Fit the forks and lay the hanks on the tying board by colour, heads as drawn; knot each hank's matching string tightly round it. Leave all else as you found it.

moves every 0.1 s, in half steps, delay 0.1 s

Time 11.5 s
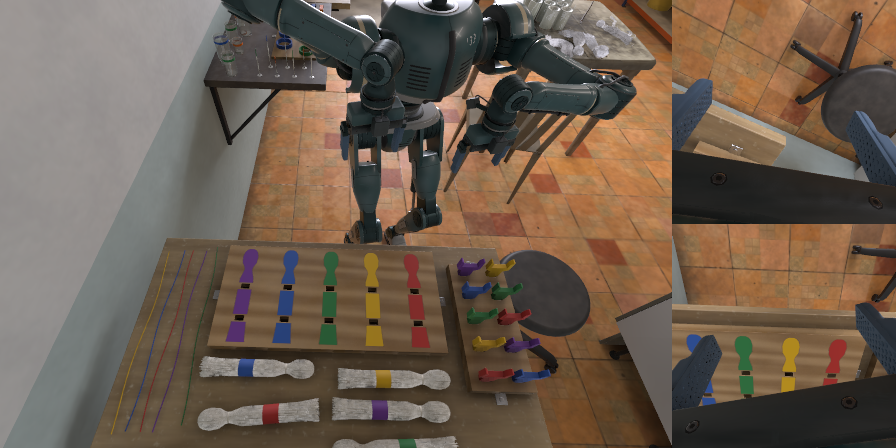C556 R525636393500600499597500523110e462570432 L598659405499600500597501522110e669619423

hold
B501499499
B505495497
B510490494
B516485492
B521481489
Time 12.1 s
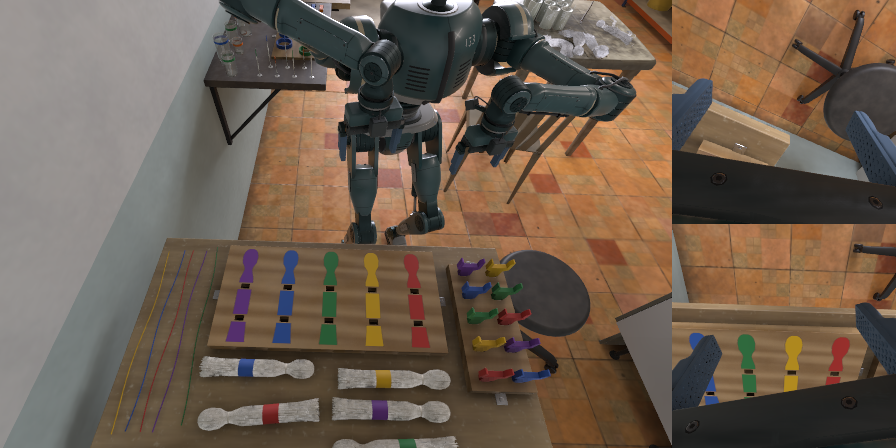C556 R523636391500600499598500522110e460570430 L596659402499600500598501521110e667619420

B525477486
B528474484
B532470482
B535466480
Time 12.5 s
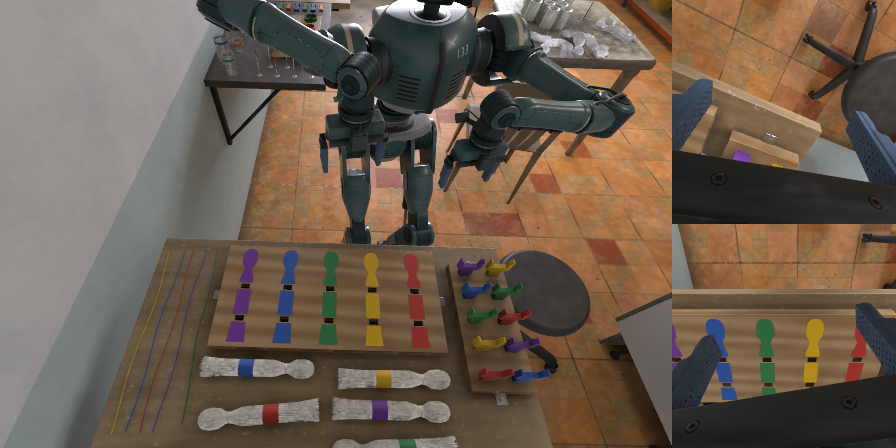C556 R512636381500600499598500518110e451570423 L585659389499600500598501518110e658619404

B537464479
B539463478
B540462477
B541461476
